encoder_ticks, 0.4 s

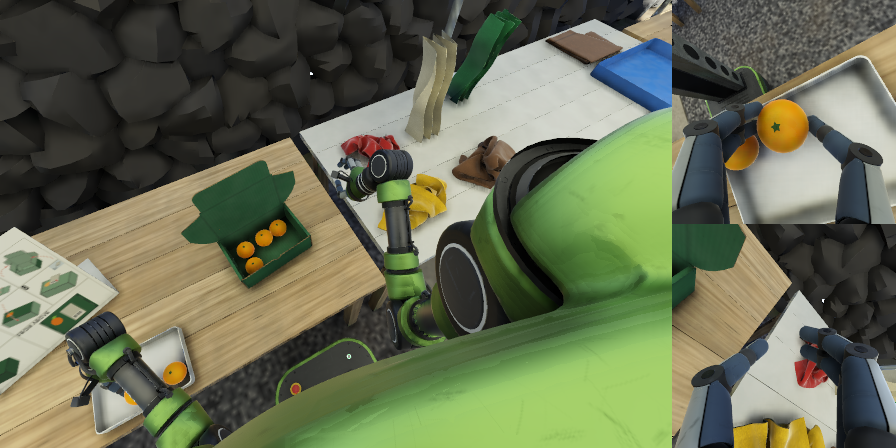R joints 21 -1 123 29 -106 18, 556 -305 1021, 83 -3 -56, 43 -60 67, 34, tips 0 -26 146, 12 25 146, -12 25 147. L joints 23 -7 107 -34 -91 -158, 309 417 858, -52 2 -85, 46 85 -27, 47, tips 0 32 145, 12 -31 146, -12 -33 147. Torso joints 680. Base. Head -29 60. Camera 91 -32 1669, 43 -24 -87, -48 -88 0
2284,2034,3444,2380,845,2248,34,0,-26,146,12,25,146,-12,25,147,2310,1974,3261,1667,1010,246,47,0,32,145,12,-31,146,-12,-33,147,680,0,0,2048,1722,2734

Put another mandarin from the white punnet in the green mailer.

2284,2034,3444,2380,845,2248,35,0,-26,146,12,25,147,-12,25,147,2213,1993,3341,1674,906,274,32,0,23,144,12,-24,145,-12,-23,145,680,0,0,2048,1722,2734
